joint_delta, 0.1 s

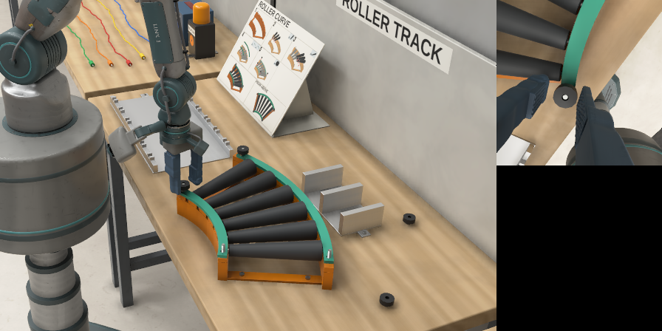R joints 58 31 139 1 10 -148, 215 -297 935, 0 1 -100, -100 1 0, 41. Torso joints 295. Base. Camera -552 -1433 1838, 56 64 -52, 77 -64 3

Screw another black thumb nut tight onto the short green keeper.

R496502498492495462460 B500500500
